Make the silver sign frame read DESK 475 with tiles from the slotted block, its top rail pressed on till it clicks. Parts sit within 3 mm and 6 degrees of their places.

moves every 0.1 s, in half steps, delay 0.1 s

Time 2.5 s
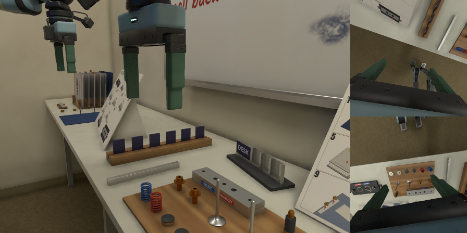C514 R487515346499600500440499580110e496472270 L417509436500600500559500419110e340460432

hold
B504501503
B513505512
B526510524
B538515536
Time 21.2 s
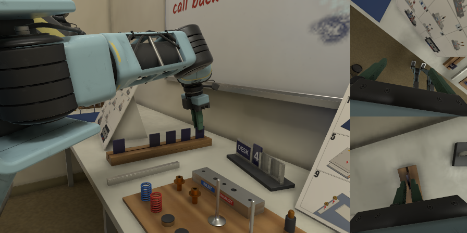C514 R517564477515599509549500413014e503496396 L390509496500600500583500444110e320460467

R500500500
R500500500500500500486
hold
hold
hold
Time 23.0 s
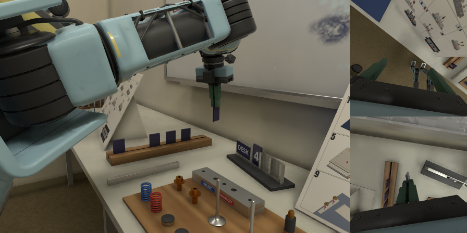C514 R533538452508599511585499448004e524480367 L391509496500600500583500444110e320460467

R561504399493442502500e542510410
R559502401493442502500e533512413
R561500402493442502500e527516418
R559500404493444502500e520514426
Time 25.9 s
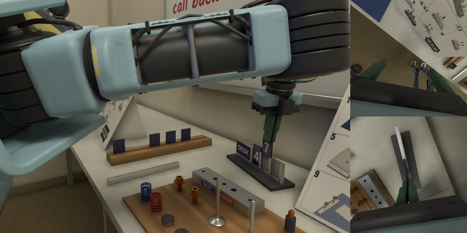C514 R558552410494599516596501529004e535493329 L390509496500600500583500444110e320460467

R500512500
R500510500
R500510500
R500512500
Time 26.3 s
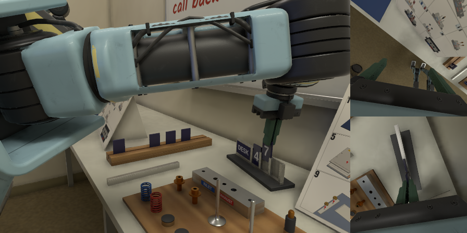C514 R558555410493598516596502529004e535494329 L390509496500600500583500444110e320460467

R500512500
R500510500
R500510500
R500510500
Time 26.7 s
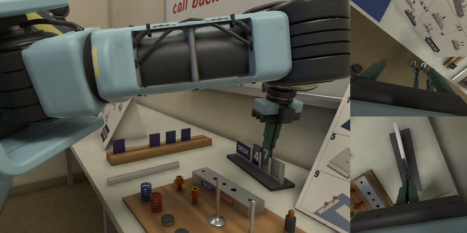C514 R558557410493598516596502529004e535495329 L390509496500600500583500444110e320460467

R500510500
R500510500
R500512500
R500512500e498498499
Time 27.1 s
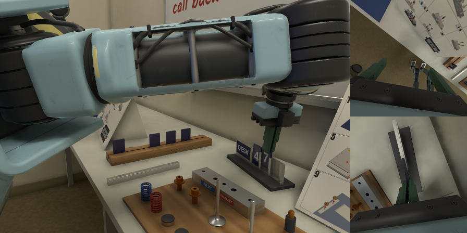C514 R558560410493598516596502529004e535496329 L390509496500600500583500444110e320460467

R500510500e498496499
R498508499
R498506499
hold
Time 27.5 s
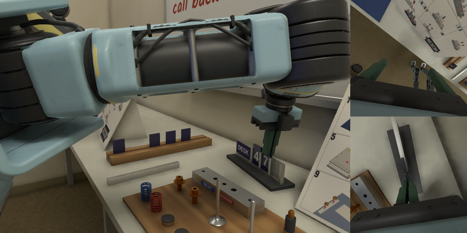C514 R558562410494598516596501529004e535496329 L390509496500600500583500444110e320460467

hold
R500500500500500500512
hold
hold
hold
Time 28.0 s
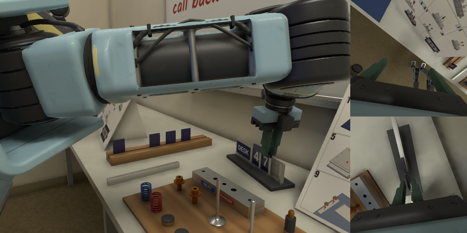C514 R558562410494598516596501529016e535496329 L390509496500600500583500444110e320460467

hold
R500488500
R499470502
R485454511500508500500
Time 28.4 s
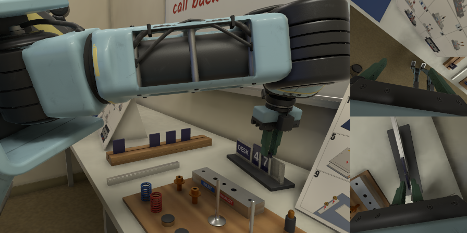C514 R558560410494598516596501529016e535495329 L390509496500600500583500444110e320460467

R463446529499520502504
R438458550495536503500
R416482566492548504500e493472559
R406496575493554502500e488470573
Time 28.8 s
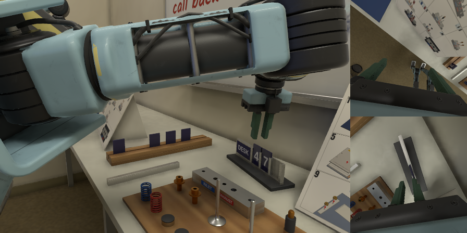C514 R548550418495599515600504509020e534490336 L390509496500600500583500444110e320460467

R403500575493558502504e483474580
R400500576492558504500e475474589
R403498575492556504500
R402498577493558502500
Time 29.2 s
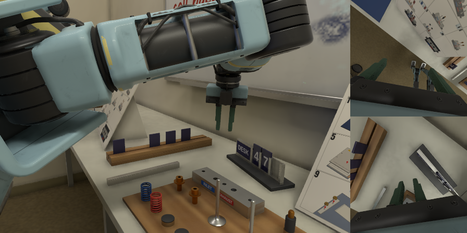C514 R526550435499600510594505467024e529484356 L390509496500600500583500444110e320460467

R402500574493558502505
R402500574493556502500
R402500574492556504500
R412506568495550503500e437498585
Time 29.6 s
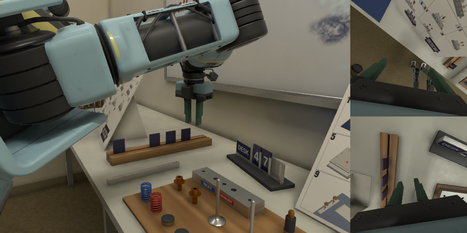C514 R504550452500600503571503430029e518482378 L390509496500600500583500444110e320460467

R427516556496542502500e442504569
R455526535499528502500e463510545
R480534515499512502500
R497524503
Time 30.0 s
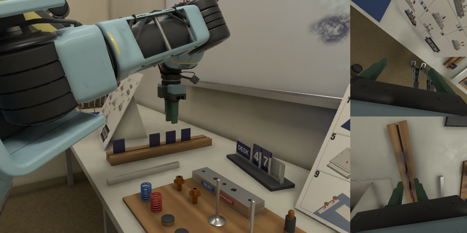C514 R491554462499600500550501413029e509484388 L390509496500600500583500444110e320460467

R500512500
hold
hold
R503502500500500500492
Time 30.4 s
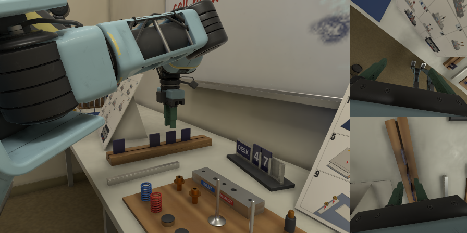C514 R491557462498600500550501413029e509485389 L390509496500600500583500444110e320460467

R503514500
R501528498501500498489
R501532498
R501528498
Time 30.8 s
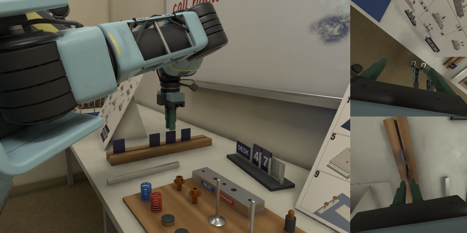C514 R491561462499600501550501413014e509487389 L390509496500600500583500444110e320460467

R500516500
hold
hold
R500500500500500500486
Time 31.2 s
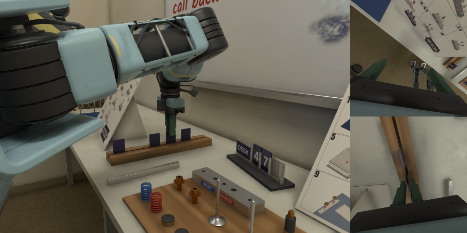C514 R491564462499600501550501413014e509488389 L390509496500600500583500444110e320460467

hold
hold
hold
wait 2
R500484500
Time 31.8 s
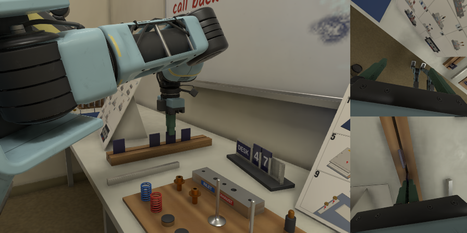C514 R491564462499600501549501413004e509488389 L390509496500600500583500444110e320460467

R500462500
R503436497
R511418491497494500500
R529412475497484500500
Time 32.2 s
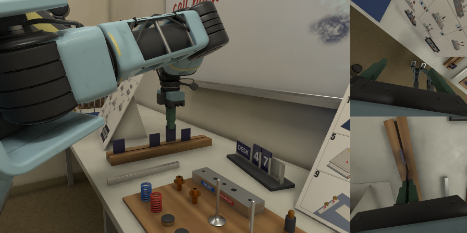C514 R492554461499600501550501413004e510482387 L390509496500600500583500444110e320460467

R549420457496472502500
R568444440496462502500
R583472429496456502500
R587490424495452503500e547500428
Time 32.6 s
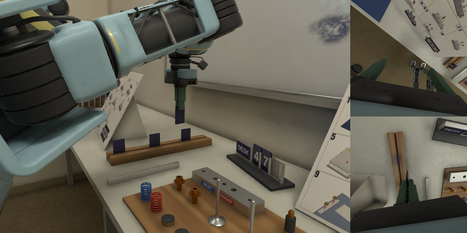C514 R504539451499600498569500428004e519478374 L390509496500600500583500444110e320460467

R588496422493450502500
R587500424494450501500
R587502424494450501500
R589500421494450501500
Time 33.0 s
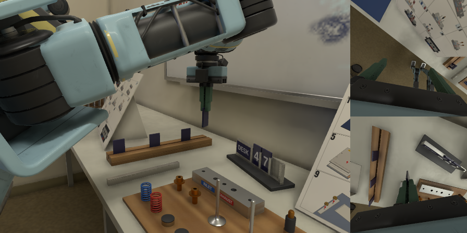C514 R523538434499600494591499459004e527480358 L390509496500600500583500444110e320460467

R589500421495450503500e524510434
R590500424495452503500e518508437
R588500425494452501500
R587500424494450501500
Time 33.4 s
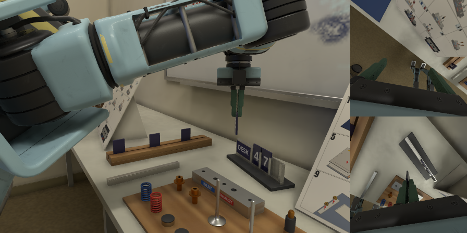C514 R543538416500600491600500495004e532482344 L390509496500600500583500444110e320460467

R583506429494452501500
R563524446497464500500
R541542464497476500500
R521542481
